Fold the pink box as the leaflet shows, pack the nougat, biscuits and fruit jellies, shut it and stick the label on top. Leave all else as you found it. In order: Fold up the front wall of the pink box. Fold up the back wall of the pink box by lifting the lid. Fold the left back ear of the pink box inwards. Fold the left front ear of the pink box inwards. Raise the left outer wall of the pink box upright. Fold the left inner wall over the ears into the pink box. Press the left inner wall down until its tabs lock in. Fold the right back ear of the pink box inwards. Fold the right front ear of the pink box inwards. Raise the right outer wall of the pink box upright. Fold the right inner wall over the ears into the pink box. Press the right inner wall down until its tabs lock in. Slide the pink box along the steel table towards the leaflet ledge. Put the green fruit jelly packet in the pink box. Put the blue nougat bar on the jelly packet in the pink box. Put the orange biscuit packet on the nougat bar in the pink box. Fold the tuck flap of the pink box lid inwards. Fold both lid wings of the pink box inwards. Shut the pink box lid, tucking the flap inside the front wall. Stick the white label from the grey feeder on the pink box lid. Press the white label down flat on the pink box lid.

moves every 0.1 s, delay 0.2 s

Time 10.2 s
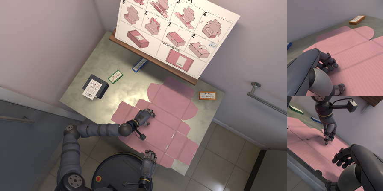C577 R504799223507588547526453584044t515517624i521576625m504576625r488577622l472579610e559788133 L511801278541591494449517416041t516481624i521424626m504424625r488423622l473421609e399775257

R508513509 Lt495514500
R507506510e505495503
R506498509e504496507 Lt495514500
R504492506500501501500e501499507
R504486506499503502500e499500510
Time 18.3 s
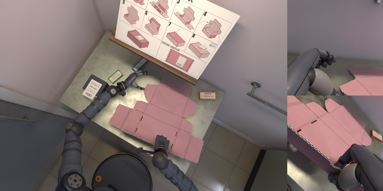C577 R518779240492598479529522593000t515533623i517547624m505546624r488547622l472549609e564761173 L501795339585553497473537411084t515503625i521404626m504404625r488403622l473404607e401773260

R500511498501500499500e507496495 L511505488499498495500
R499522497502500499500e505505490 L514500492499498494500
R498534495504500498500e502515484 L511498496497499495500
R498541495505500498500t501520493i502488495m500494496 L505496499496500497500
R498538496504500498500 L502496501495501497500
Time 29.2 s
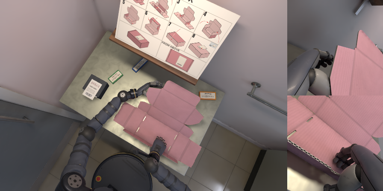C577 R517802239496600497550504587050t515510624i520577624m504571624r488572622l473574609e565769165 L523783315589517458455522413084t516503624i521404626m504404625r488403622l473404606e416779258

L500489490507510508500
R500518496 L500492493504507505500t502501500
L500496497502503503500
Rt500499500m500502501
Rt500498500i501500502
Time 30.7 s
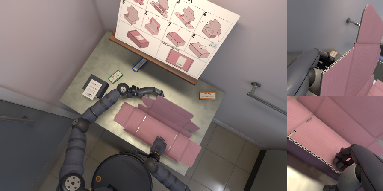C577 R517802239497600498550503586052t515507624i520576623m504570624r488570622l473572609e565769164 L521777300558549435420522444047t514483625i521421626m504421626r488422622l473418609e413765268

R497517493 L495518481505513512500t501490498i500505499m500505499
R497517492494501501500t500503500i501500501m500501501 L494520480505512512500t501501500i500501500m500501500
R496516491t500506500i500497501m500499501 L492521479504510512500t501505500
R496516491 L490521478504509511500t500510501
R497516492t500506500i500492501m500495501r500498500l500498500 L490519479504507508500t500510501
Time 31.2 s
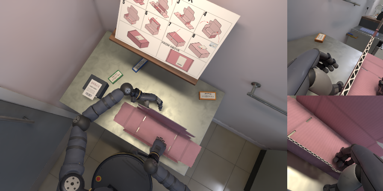C577 R517802238497600498551503586053t515509625i521580624m504573624r488570622l473572609e564770164 L516786288530565430406507466036t515476624i521424626m504425625r488423622l473421609e414762270

R497516493493500502500t500505500i500494501m500504501r500507500l500510500 L490516483503504505500t499510501
Rr500510500 L491513488502501502500t499510501
Rt500504499i500492500m500505500 L492510490502501501500t498509501
Rt500501499i500492500 L495507494t498509501
Rt500499500i501493500m500503500 L499505500499500500500
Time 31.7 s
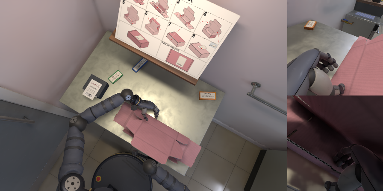C577 R516802237497600498551503586048t515516625i520584625m504575625r488578622l473581609e564770164 L511793280519572433404500473039t516478624i521424626m504424625r488423622l473421609e409762269

Rt500496500i501488500m500492500r500486500l500486500 L504501508497498500500t498514501e504498502
R499516495r500486500 L509496518495495499500t498515501e511496504
Rt500497500 L510494527493492497500t497513500
Rt500498500i500489500 L509495530492489496500
Rt500498500 L506500530492486496500t498503500
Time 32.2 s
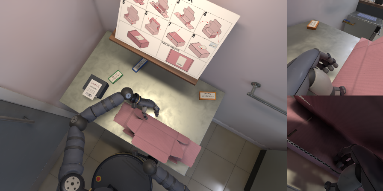C577 R516802237497600498552503586048t515513624i521584625m504568625r488567622l473569609e564770164 L513791286524567430406500467050t515489625i521424626m504424625r488423622l473421609e412761270

Ri500493501m500503501r500503500l500504500 L502504529493484496500t499500500
Ri500494501m500512501r500514500l500514500 L500506524495486497500t500497500
L499505518496490498500t500496500
Rt500499500 L500504510498494499500t500495500
L501503505t500496500
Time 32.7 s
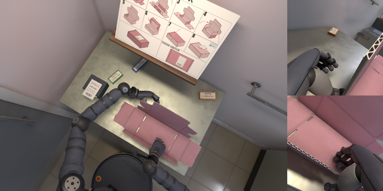C577 R516802237497600498552503586053t515511624i520585625m504574625r488576622l472579610e564770164 L515792299545557431416500446049t514489625i521424626m504424625r488423622l473421609e413764269

Rt500504500i500491500m500502500 Lt501496500
Rt500509500i500489500m500501500 Lt501496499
Rt500513499i500486500m500499500 Lt501497499
Rt500506500i500484500m500490500r500486500l500486500
Rt500499500i501485500 Lt501500500
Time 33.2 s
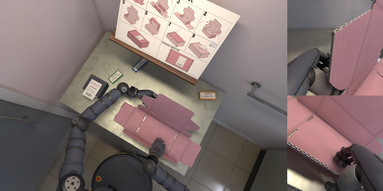C577 R516802237497600498551503586047t515518624i520585625m504576624r488580622l473582609e564770164 L515792300546556432417500444043t514482624i521424626m504424625r488423622l473421609e413764268

L502501501
Rt500498500i501485500m500496500r500495500l500495500
Rt500499500i500486500m500499500
Rt500498500
Rr500499500
R499516495t500500501i500486500m500499500 L499501502499499500500t501501501
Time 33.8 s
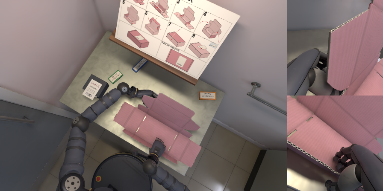C577 R516802237497600498552503586043t515517624i521584625m504566624r487565622l472566610e564770164 L515792300546556432417500444043t515482624i521424626m504424625r488423622l473421609e413764268

R499512495t500503500i500485499 L494503505499496500500
R499508495493498502500 L486504509500492500500
R500504496493495502500t500503499i500484499m500499500r500499500l500499500 L473504516501488501500t500501500
R501500498493492502500t500503499i500484499m500499500 L464503519502487502500
R503499500493488502500t500504500i500488500m500497500r500498500l500497500 L459502518503491503500e464490495
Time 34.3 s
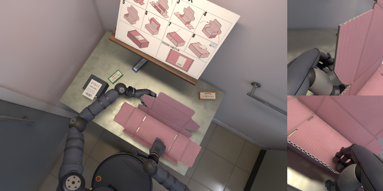C577 R516802237496600495549506587037t515519624i521577625m504565624r488564622l472566610e565769164 L509794305554557437424500435043t516482625i521424626m504424625r488423622l473421609e405764267

R504498502495487502500t500506500i500493500m500496500r500497500l500497500 L461502514504497503500e472488497
R504498502497491502500t500507500i500494500m500495500r500496500l500496500 L471504504504505502500
R502498501498495501500t500508499i500493499m500495500r500495500l500496500 L482507493503512501500
R501499501t500509498i500493499m500494499r500495500l500495500 L490509486503515500500
Rt500509498i500493499m500494499r500495500l500495500 L495508485503514499500
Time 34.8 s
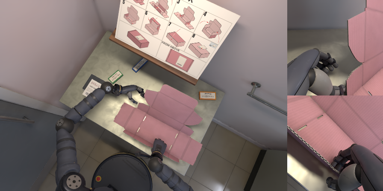C577 R517801237495599487532514594019t516526623i521562624m504559625r488559622l472561610e568766163 L491796309551563441424501435044t516483625i521424626m504424625r488423622l473421609e393761265

Rt501509498i500494499m500494499r500496500l500495500 L498505490501509500500
Rt501507498i500494498m500495499r500496500 L499501497
Rt501507499i499493498m500494499r500496500l500496500 L500499500500500500500
Rt500506499i499493498m500494499r500496500 L500500500
Rt500508498i499492498m500493498l501497500
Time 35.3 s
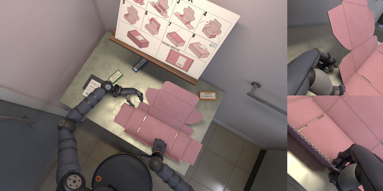C577 R517801237495599487532514594002t516537621i521555623m504553624r487553622l472555610e568766163 L490798305543564436416503446044t516483625i521424626m504424625r488423622l473421609e395762265

R500500500t500510497i500492498m500493497r500497499l501497500 L500500500
Rt501512496i500491498m500492497r500497499l500496500
Rt501514495i500491497m501492497r500497500
Rt501515495i499490497m501492497
Rt500516495m501492497
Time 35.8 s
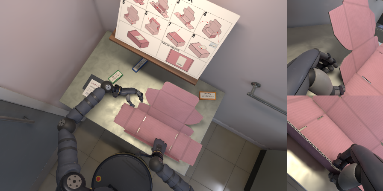C577 R517801237495599487532514594000t516536622i521552624m504549625r487548621l472550610e568766163 L490798305543564436416503446044t516483625i521424626m504424625r488423622l473421609e395762265

Ri499490496m501491496
Rt500517494
hold
hold
L501499501
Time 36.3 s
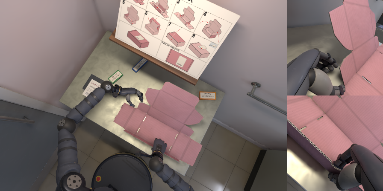C577 R517801237495599487532514594000t516536623i520551624m505549626r487547622l472549610e568766164 L490798305543564436416503446044t516483625i521424626m504424625r488423622l473421609e395762265

R500501500
L502499502
R502501500 L505499502
R506501499500501500500 L510499501501501500500
R513501498500504500500 L521500503501503500500
R521501498500506500500 L534500505500505500500
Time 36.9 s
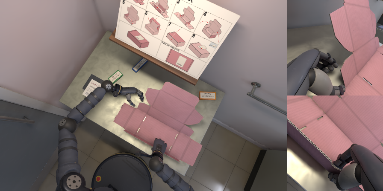C577 R518801237495599487532514594000t516536623i520551624m506549626r487547622l472549610e568766163 L491797306543564436416503446044t516483625i521424626m504424625r488423622l473421609e397762266

R525502503500507500500i500492497m499490495r501497498 L542500510500506500500
R525502510499507500500 L542501515500507501500
R519506511499506500500 L533501513500506500500t500499500
R511511509498504501500 L521501507501504500500
R506513505t500519493i500495498m502494497r500501500 L510502503
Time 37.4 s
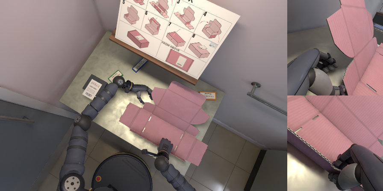C577 R529801239494599487542514590000t516536623i520550624m502548625r488546621l472549610e570765160 L510797310536564432410503456044t515483625i521424626m504424625r488423622l473421609e427759271

R503513502
R502512501499501500500i500498499r500501500
Rt502520493i500494498
hold
hold
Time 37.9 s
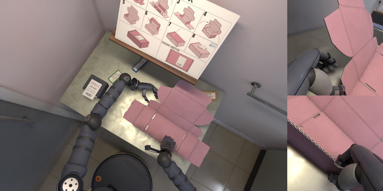C577 R530803241493599486544515588000t516533624i520546623m503545623r488546620l472549610e570765161 L513797311535564432409504458044t515483625i521424626m504424625r488423622l473421609e431758271

hold
L501501501
Lt500499499e503505498
Le507508496
Le507509495
Le507507496
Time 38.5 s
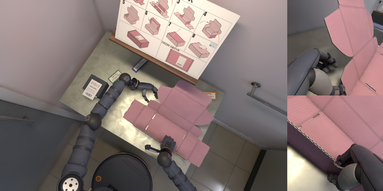C577 R531803241493599486545515588000t516532624i521545623m504544623r488546620l472549610e570765161 L513797311535564432409504458044t515483624i521424626m504424625r488423622l473421609e432760270

Le508507496
Le508506496
Le508505496
Lt500500501
hold
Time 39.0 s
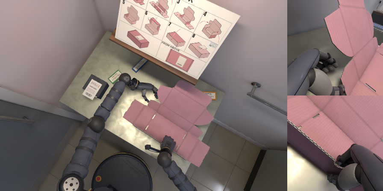C577 R531803241493599486545515588000t516532624i521545623m504544623r488546620l472549610e570765161 L513797311535564432410504458043t515482624i521424626m504424625r488423622l473421609e436763267

Lt501500501
hold
Lt501500500
L500501501
L493502496500497500500
L485503489500494501500
L481501482500490502500
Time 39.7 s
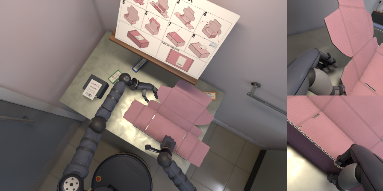C577 R531803241493599486545516588000t516532624i521545623m504544623r488546620l472549610e570765161 L512797310536565433410504456044t515483625i521424626m504424625r488423622l473421609e434766266

L482498477500488502500
L486495472500486503500
L491490469500484503500
L498488466502484503500i501501499e465517476
L506488465504484503500i501502499
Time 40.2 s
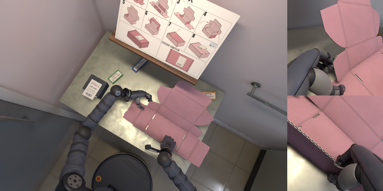C577 R531803241493599486545516588000t516532624i521545623m504544623r488546620l472549610e570765161 L504795298548568444424500435044t515483625i520422626m504424625r488423622l473421609e408781254

L514490467506486503500
L520493470509488504500
L521496479509490504500
L517499491506493502500
L505503508500496500500i500501500
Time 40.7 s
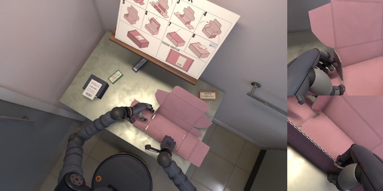C577 R531803241493599486545515588000t516532624i521545623m504544623r488546620l472549610e570765161 L510791282555577467443506418044t515483625i521424625m504424625r488423622l473421609e403788246

L489507524494499498500
L477508528492500497500
L471507520492500497500
L469505504494500498500i500499501
L467502487497500498500
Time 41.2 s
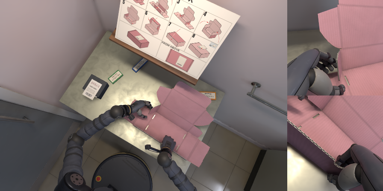C577 R531803241493599486545516588000t516532624i521545623m504544623r488546620l472549610e570765161 L503793290558572463446501416043t515483625i521425625m504424625r488423622l473421609e398786246

L465500477499500498500
L465500474499500499500
L473502471
L486504468
L502507475498500502500
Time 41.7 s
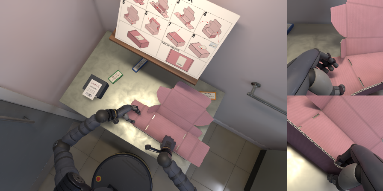C577 R531803241493599486545515588000t516532624i521545623m504544623r488546620l472549610e570765161 L485793278561570462446500416044t515483625i521423626m504424625r488423622l473421609e378784234

L518508490497500504500
L528507508497497505500
L530505522497493504500
L532503522498488502500
L536501513499485501500t500499500
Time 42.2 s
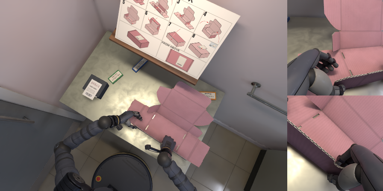C577 R531803241493599486545515588000t516532624i521545623m504544623r488546620l472549610e570765161 L493796275558572462451494413045t515484625i521424626m504424625r488423622l473421609e386788236

L538501499500486500500
L537501486501491500500t500497500
L531501477499498502500m500499500
L523501473497504504500t501498499i500500499
L515502474496507506500t502500499
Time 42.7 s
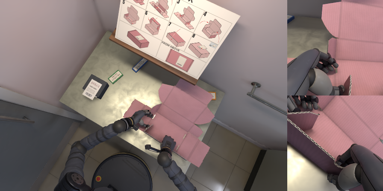C577 R531803241493599486545515588000t516532624i521545623m504544623r488546620l472549610e570765161 L512796273563572472467492406043t514482625i521424626m504424625r488423622l473421609e407796234

L508502479496508507500
L503501491498505503500t502502500
L500500504503499498500t501503501
L496498513507495494500t501504501
L493497520509493492500t500504501
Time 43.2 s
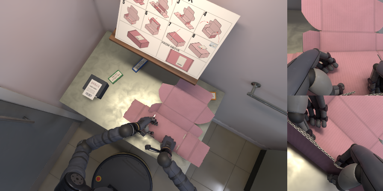C577 R531803241493599487545515588000t516532624i521545623m504544623r488546620l472549610e570765161 L515797265556575465461487409042t516480624i521424625m504423625r488423622l473421609e411796235

L486498525507494493500
L478499528503497496500t499502500
L475500525501499499500t499500500
L476501518
L484501510t499499500
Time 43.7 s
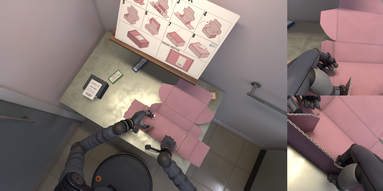C577 R531803241493599486545515588000t516532624i521545623m504544623r488546620l472549610e570765161 L507795278566572477467500406045t516484625i521424625m504423625r488423622l473421609e400794234

L494501504t500499500
hold
hold
hold
hold
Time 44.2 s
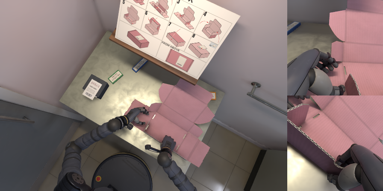C577 R531803241493599486545515588000t516532624i521545623m504544623r488546620l472549610e570765161 L502795280566572477467500406044t515483625i521424625m504423625r488423622l473421609e396793234

L496499502502498498500t500504500i500496501m500496500r500496500l500496500
L490496502504497495500t500512500i500487501m500488500r500487500l500490500
L482493502506496492500t500520500i500480500m500480500r500482500l500485498
L476491503509495490500t500525499i500476499m500475500r500475500l500482494
L473490504510494489500t500519498i500482498
L473490504510493489500m500490499r500489499l500492496
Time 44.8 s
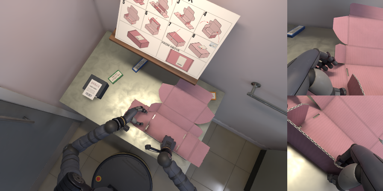C577 R531803241493599486545515588000t516532624i521545623m504544623r488546620l472549610e570765161 L496792281573567486473510404074t515498625i521408626m504408626r488409622l473408608e388794226

L473490503510493488500l499493497
R500508499 L474490504510494488500l499494497
R499504498 L473492507509494489500r500499500l499496498
R499499497 L473494510508495491500
R499493498496500503500 L472499518506497494500
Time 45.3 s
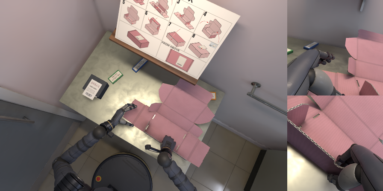C577 R531803241493599486545516588000t516533624i521546623m503544623r488546620l472549610e570765161 L481785283586550507489533406096t515513623i521394624m504394625r488394622l472396603e376792208

R501486501493500505500i499493496 L472505527504499496500
R502482505489500507500 L475511530
R503482507487500509500e498483519 L479515529
R504483507486500509500 L489520523501500500500
R504484506487500508500 L498524515
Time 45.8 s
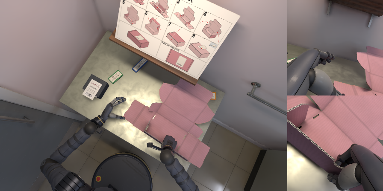C577 R531797241485595473543531585000t516534624i521547623m503546624r488546620l472549610e569760167 L467787296590541514495541409096t515513623i521394624m504394625r487393622l472396602e363780215

R503487504490500507500 L501521509501500501500
R502491502493500505500t501519493m502494497 L501514506
R501496501 L501507502
L501502500
hold
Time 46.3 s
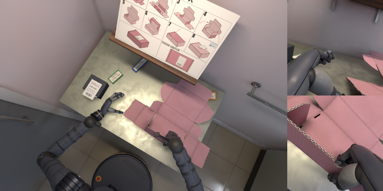C577 R532789243473586456537551577000t516534624i521548623m505546624r488546620l472549610e567755174 L466797303590542514495542410096t515513623i521394624m504394625r487393622l472396602e364779220

hold
hold
hold
L499499499
hold
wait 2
